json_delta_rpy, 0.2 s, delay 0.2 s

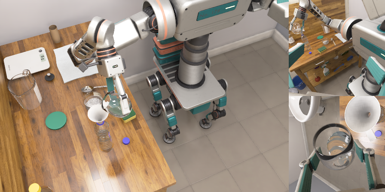R 472 -604 1179, 62 -5 -78, -77 -18 -61, 80. L 400 71 1340, -45 -84 -31, -78 54 -32, 144. Camera 1026 -745 2018, -54 23 -81, 40 92 -1

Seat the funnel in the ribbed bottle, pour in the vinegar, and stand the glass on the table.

{"right": {"position": {"x": 0.1, "y": 0.0, "z": 0.0}, "grip": 0.48}}
